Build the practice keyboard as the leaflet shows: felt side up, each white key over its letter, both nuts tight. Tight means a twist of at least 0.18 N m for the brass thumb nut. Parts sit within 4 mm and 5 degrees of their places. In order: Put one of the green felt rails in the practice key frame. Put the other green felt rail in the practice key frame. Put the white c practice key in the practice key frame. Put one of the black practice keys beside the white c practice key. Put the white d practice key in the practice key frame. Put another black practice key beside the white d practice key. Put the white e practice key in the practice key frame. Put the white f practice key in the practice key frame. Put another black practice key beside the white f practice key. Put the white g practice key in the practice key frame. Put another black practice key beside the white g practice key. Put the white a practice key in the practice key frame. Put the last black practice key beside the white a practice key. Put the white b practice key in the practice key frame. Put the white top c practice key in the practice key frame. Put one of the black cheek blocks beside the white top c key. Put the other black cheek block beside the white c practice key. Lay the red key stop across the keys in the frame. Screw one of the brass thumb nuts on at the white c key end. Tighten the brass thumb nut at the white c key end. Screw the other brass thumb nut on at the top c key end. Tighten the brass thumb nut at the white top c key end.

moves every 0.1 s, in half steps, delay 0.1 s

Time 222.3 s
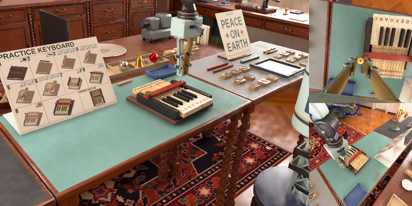C527 R536628582500600501431501428025e591440573

R493498460498444500500
R496504474498462500500
R499506488
R500504498498496500500
R500504502
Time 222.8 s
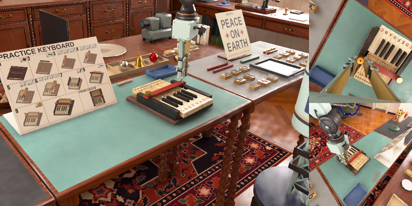C527 R535628575500600501460501408025e591440568

hold
hold
R500500500
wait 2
R500502500
R500506500
